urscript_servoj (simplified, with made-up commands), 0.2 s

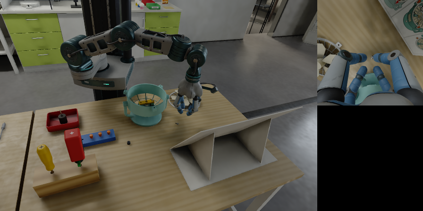R joints 0 -77 58 44 0 78 137, 349 515 100, 0 0 -100, 49 -87 0, 30, tips 0 -24 157, 24 0 158, 0 25 158, -24 0 157. Torso joints 566. Base. Camera 1036 395 654, -78 -1 -62, -7 99 8
servoj([0.0035, -1.3383, 1.0099, 0.7744, -0.0049, 1.3539, 2.3931])
rq_move(207)
set_thumb([0.000, -0.024, 0.157])
set_index([0.024, 0.000, 0.158])
set_middle([0.000, 0.025, 0.158])
set_ring([-0.024, 0.000, 0.157])
set_torso([0.566])
set_base([0.000, 0.000, 0.0000])

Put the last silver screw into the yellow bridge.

servoj([0.0279, -1.3610, 1.0153, 0.7929, -0.0036, 1.3302, 2.4076])
set_index([0.025, 0.000, 0.158])
set_ring([-0.024, 0.000, 0.158])
set_base([0.000, 0.000, -0.0002])
